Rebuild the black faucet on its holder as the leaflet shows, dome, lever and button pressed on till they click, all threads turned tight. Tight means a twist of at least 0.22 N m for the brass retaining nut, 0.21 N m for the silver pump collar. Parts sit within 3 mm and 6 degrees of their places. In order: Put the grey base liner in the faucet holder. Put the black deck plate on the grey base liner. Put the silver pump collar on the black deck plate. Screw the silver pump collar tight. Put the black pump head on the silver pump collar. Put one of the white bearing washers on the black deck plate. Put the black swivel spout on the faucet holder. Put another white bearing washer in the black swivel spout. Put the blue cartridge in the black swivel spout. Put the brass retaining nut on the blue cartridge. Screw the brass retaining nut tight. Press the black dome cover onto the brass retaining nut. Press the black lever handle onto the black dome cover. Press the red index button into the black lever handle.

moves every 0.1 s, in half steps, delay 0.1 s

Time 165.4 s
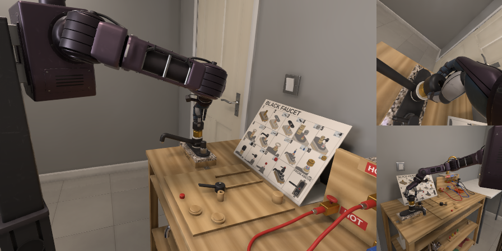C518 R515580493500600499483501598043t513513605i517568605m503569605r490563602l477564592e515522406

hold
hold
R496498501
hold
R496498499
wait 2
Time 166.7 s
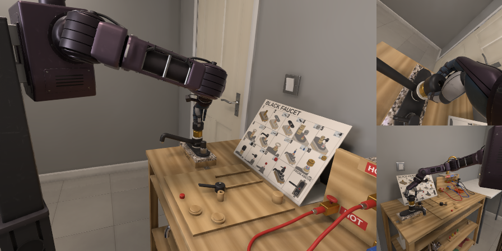C518 R515580493500600498483501598043t512513605i517568605m503569605r490563602l477564592e515522407

R496510499
R496510501
R498512500
R498512500
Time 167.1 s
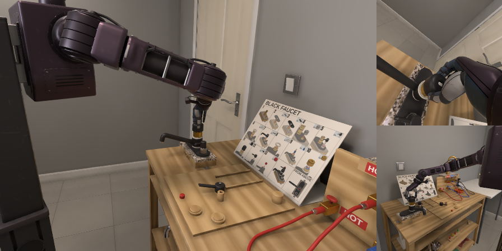C518 R515582493500600498483502598043t512513605i517568605m503569605r490563602l477564592e514524407

R498510500
R496510501
R496510501
R496510499
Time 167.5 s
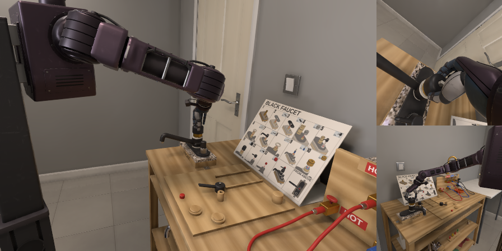C518 R515585493500600498483502598043t512513605i517568605m503569605r490563602l477564592e514525408

R498510498
R498510500
R498510500
R496510501
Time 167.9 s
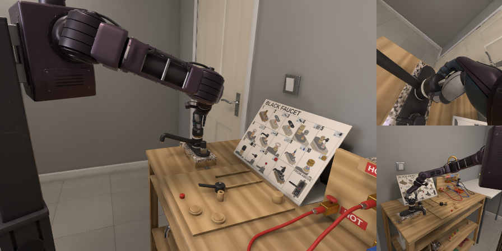C518 R515588493500600498483502598043t512513605i517568605m503569605r490563602l477564592e513526408

R496510501
R498512500
R498516498i500482497m501487497r500497500
R498520498
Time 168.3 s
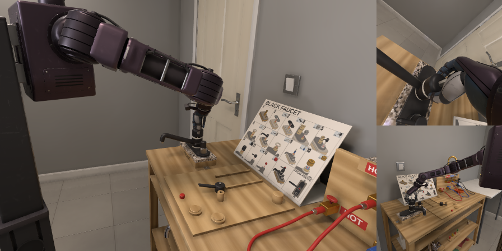C518 R515588493501600499483501599043t512512604i517567605m503569605r490563602l477564592e513527408

R498524498
R498528498
R498530498t504533490i499483497m500489498r500496499
R501502504500500500500
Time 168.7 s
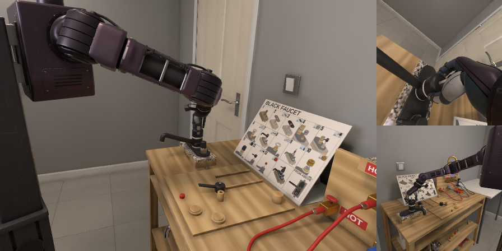C518 R515589494501600500483500599043t512512604i518567605m504568604r489563602l477564592e512527409

hold
hold
hold
hold
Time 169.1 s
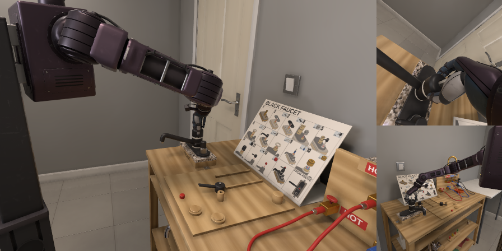C518 R515589494501600500483500599043t513511605i517566605m503568605r489562602l477564592e513527408

hold
R500500502
R500498502t501527494i500488498m500493499
Rt500509499i500496500m500497500r500499500
Rt500499500i500501500m500501500r500501500l500501500
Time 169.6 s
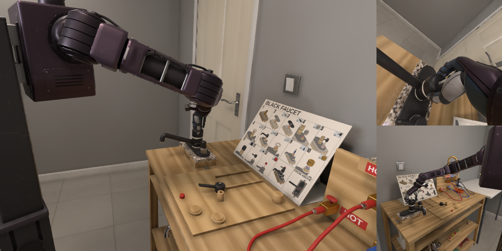C518 R515588494501600500483500599044t513511605i518567605m503568605r489562602l477564592e513527408

Rt500497500i500503500m500503500r500504500l500504500
Rt500496500i500505500m500505500r500506500l500506500
Rt499490499i499511500m500511500r500513500l500512499
Rt499490499i500507500m500506500l500510499
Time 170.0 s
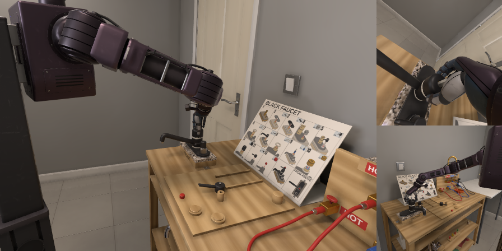C518 R515588494501600500483500599054t513506605i518572605m503573605r489568602l477571592e513527408

Rt499495500r500508500
R496496501t500501500
R496482501
R498466498t500506500i500495500m500495500r501495500l500496501
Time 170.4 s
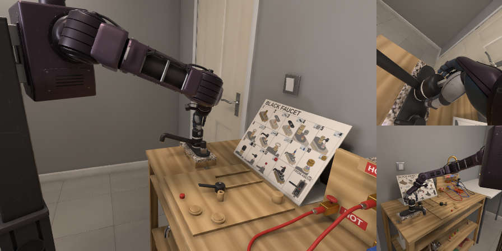C518 R515587494501600500483500599062t513502604i518576605m503577605r489576602l477577591e513527408

R499450494t500506500l500495501
R501440485t500506500i500495500m500495500r500495500l500494501
R507444458t500502500i500499500m500500501r500497500l500497500
R514454430t500510500i500495500m500497500
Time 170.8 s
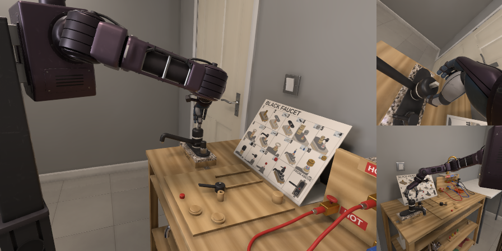C518 R516576490501600500483500599051t513507604i518571605m503572605r489571602l477571592e516521402

R519472408500498500500t500502500i500497500m500497500e520476410
R523490399t500513499i500493500m500496499r500499500e512482405
R523518399t500498500i499500500m500498500e503494407
R522538401i500501500
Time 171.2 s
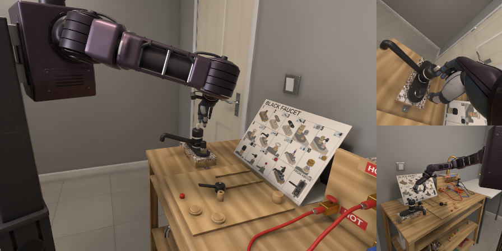C518 R521574470501600500482500598039t513516604i518566605m503569605r490569602l477571592e519518383

R521550406500498500500
R521552408
R521554408
R521554406
